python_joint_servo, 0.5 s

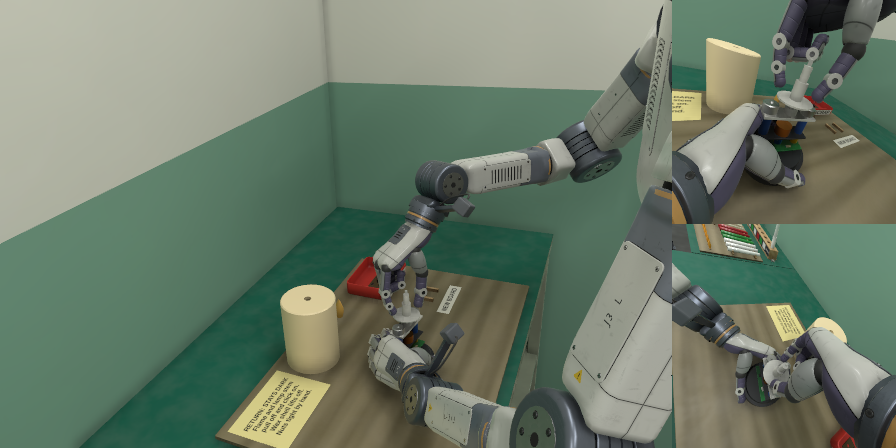R joints 24 33 -50 103 48 -56 6, 455 -50 138, -16 14 -98, 71 70 -2, 20, tips 15 22 125, 15 71 126, 7 44 67, -10 43 60, -22 41 54. L joints 15 19 -62 67 1 15 83, 446 -64 35, -2 -87 -50, -97 14 -20, 85, tips 16 4 124, 21 -95 125, 5 -98 125, -13 -103 121, -28 -107 100. Torso joints 868. Base. Camera 181 748 696, 40 -81 -43, -91 -42 -6
right.servo_j([0.422, 0.568, -0.878, 1.793, 0.841, -0.983, 0.101])
right.gripper.move(0.020)
right.move_thumb(0.015, 0.022, 0.125)
right.move_index(0.015, 0.071, 0.126)
right.move_middle(0.007, 0.044, 0.067)
right.move_ring(-0.010, 0.043, 0.060)
right.move_little(-0.022, 0.041, 0.054)
left.servo_j([0.263, 0.328, -1.075, 1.166, 0.024, 0.260, 1.454])
left.gripper.move(0.085)
left.move_thumb(0.016, 0.004, 0.124)
left.move_index(0.021, -0.095, 0.125)
left.move_middle(0.005, -0.098, 0.125)
left.move_ring(-0.013, -0.103, 0.121)
left.move_little(-0.028, -0.107, 0.100)
torso.move(0.868)
base.move(0.000, 0.000, 0.000)

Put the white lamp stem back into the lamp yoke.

right.servo_j([0.422, 0.568, -0.878, 1.793, 0.841, -0.984, 0.101])
right.gripper.move(0.019)
right.move_thumb(0.015, 0.023, 0.125)
right.move_index(0.015, 0.071, 0.125)
right.move_middle(0.006, 0.043, 0.075)
right.move_ring(-0.010, 0.040, 0.065)
right.move_little(-0.021, 0.039, 0.059)
left.servo_j([0.264, 0.331, -1.078, 1.168, 0.025, 0.258, 1.457])
left.gripper.move(0.088)
left.move_thumb(0.016, 0.006, 0.124)
left.move_index(0.021, -0.097, 0.125)
left.move_middle(0.005, -0.100, 0.125)
left.move_ring(-0.013, -0.105, 0.121)
left.move_little(-0.028, -0.109, 0.099)
